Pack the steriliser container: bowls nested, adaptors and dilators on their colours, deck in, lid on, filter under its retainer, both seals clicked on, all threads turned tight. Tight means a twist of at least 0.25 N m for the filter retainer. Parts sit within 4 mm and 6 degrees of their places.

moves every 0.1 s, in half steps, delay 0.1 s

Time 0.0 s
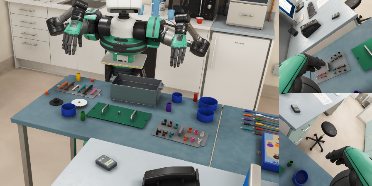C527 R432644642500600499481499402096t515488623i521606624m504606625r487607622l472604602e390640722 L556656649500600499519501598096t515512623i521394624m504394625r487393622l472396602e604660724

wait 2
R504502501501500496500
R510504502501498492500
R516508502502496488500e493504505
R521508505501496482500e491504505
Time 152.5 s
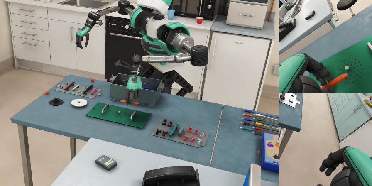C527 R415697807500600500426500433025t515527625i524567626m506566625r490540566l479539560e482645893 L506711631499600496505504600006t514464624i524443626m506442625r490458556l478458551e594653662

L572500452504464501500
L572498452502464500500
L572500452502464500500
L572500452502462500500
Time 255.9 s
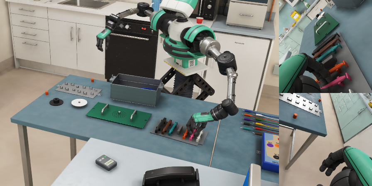C527 R452697799500600500426500433025t515527625i524567626m506566625r490540566l479539560e518645885 L582723585479598498594520472006t515464625i524444626m507443626r490458556l478459551e627658654

Lt500501500i500498500m500498500
Lt500501500i500497500m500497500
Lt500502500i500497500m500497500
Lt500503500i500496500r500501502l500501501
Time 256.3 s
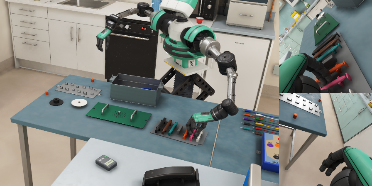C527 R452697799500600500426500433025t515527625i524567626m506566625r490540566l479539560e518645885 L582723585479598497594520472011t515466625i524441626m507440626r490458556l478459551e627658654

Lr500501504l500501503
Ll501502506
Lr500501506
hold
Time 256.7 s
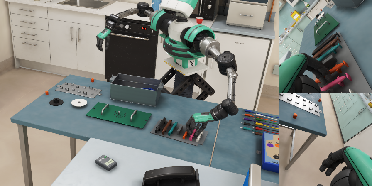C527 R452697799500600500426500432025t515527625i524567626m506566625r490540566l479539560e518645885 L582723585479598497594520472015t515468625i524438626m507439626r490460561l479461556e627658654

L500498500r500500504l500500503
L500488500r500500502
L500474500r500500502
L489464506502502498500m499500500
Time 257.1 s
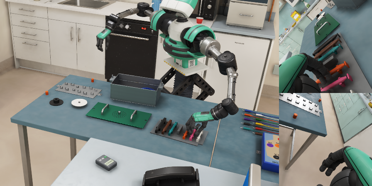C527 R452697799500600500426500433025t515527625i524567626m506566625r490540566l479539560e518645885 L582721585479598497594520472015t515468625i524438626m507438626r490460565l478461559e628657654

L467462515505508495500l501500501
L448474522505512493500
L439490525505514491500
L446502524505512491500
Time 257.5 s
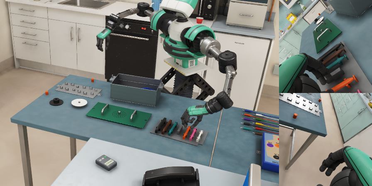C527 R452697799500600500426500433025t515527625i524567626m506566625r490540566l479539560e518645885 L573715589484599502592516465015t515468625i524438626m506438626r490460566l479461560e626656653

L457502518505510495500
L474500510503506496500
L489500504
hold
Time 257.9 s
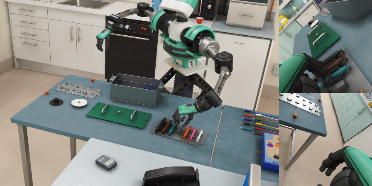C527 R452697799500600500426500432025t515527625i524567626m506566625r490540566l479539560e518645885 L567716592487599505591514461015t515468625i524438626m506438626r490460566l479461560e622656652

hold
L502510500t500502500i499498500m500498500
L500518500502500500500
L500526500i500499500
